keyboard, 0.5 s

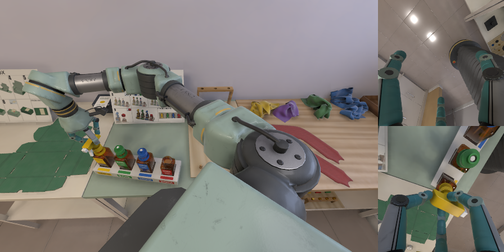R -370 459 355, 1 100 6, -15 6 -99, 29, tips 0 -27 145, 18 12 146, -16 10 146. L -482 310 -246, 0 100 0, 14 0 99, 142, tips 0 82 147, 71 -41 147, -71 -41 147. Base. Head -52 47. Camera 659, 0 74 68, 100 0 0

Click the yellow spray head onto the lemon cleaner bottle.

R> f13 w1 x15 index 0 1 0 middle 0 1 0
